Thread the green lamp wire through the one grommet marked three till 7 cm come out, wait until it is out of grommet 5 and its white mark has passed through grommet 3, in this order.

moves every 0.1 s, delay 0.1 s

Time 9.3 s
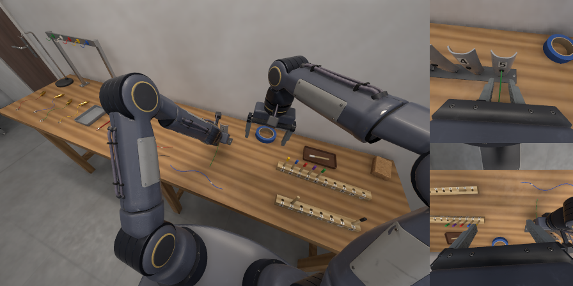C550 R543604345500600500404500530110e571537272 L509655393524576560593500462031e456550326

hold
hold
hold
hold
hold
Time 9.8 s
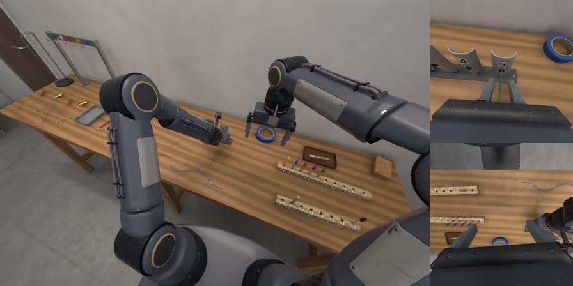C550 R543604345500600500404500530110e571537272 L509655393524576560593500462031e456550326

hold
hold
hold
hold
hold
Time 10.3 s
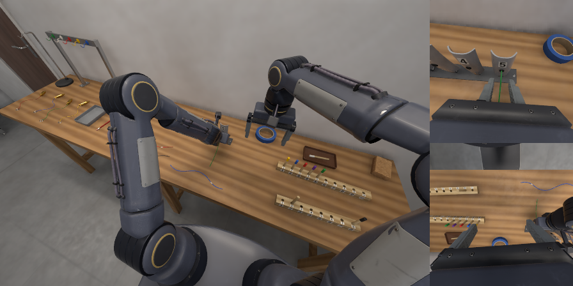C550 R543604345500600500404500530110e571537272 L509655393524576560593500462031e456550326

hold
hold
hold
hold
hold
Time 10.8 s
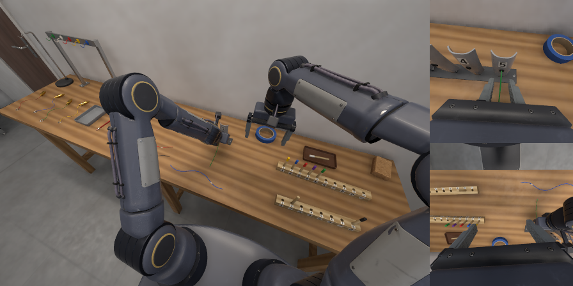C550 R543604345500600500404500530110e571537272 L509655393524576560593500462031e456550326

hold
hold
hold
hold
hold
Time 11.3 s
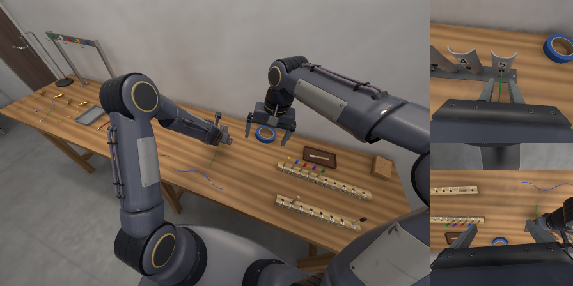C550 R543604345500600500404500530110e571537272 L509655393524576560593500462031e456550326

hold
hold
hold
hold
hold
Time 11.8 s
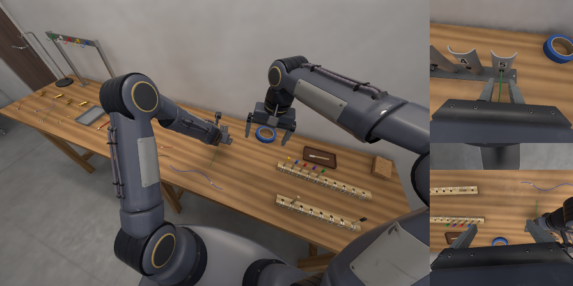C550 R543604345500600500404500530110e571537272 L509655393524576560593500462031e456550326

hold
hold
hold
hold
hold
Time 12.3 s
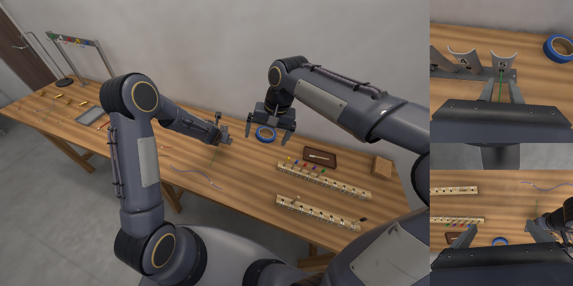C550 R543604345500600500404500530110e571537272 L509655393524576560593500462031e456550326

hold
hold
hold
hold
hold
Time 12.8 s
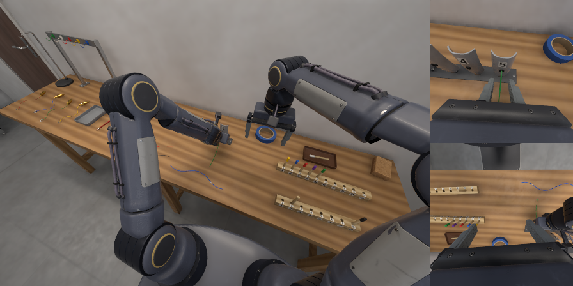C550 R543604345500600500404500530110e571537272 L509655393524576560593500462031e456550326

hold
hold
hold
hold
hold
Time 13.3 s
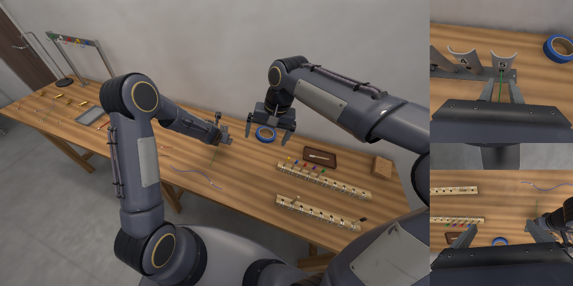C550 R543604345500600500404500530110e571537272 L509655393524576560593500462031e456550326

hold
hold
hold
L498498500500500500482
L497498500500500500468
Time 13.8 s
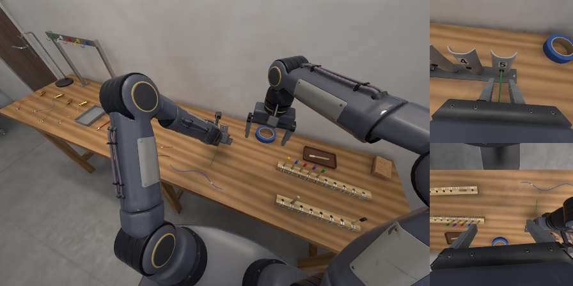C550 R543604345500600500404500530110e571537272 L509655393524576560593500462031e456550326

L498498499
hold
hold
L500499498
L497499492
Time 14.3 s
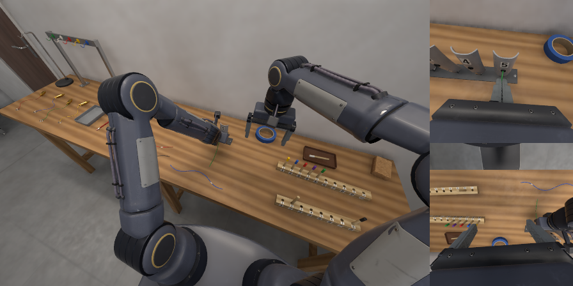C550 R543604345500600500404500530110e571537272 L508655393524577560593500462000e456550325

L493499483
L490499474
L489499469
L489500473
L491500479
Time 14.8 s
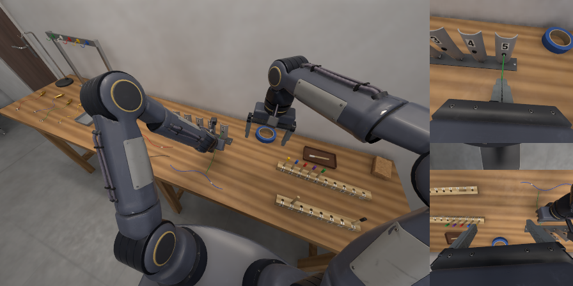C550 R543604345500600500404500530110e572537272 L503655382524576560593500462000e450547322

L496500488
hold
hold
hold
hold
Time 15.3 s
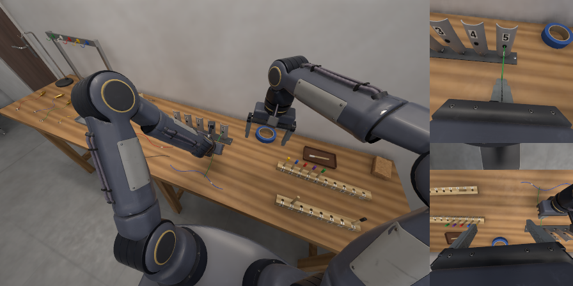C550 R543604345500600500404500530110e571537272 L502655378524576560593500462000e447547320

L500499499500500500530
hold
hold
hold
hold
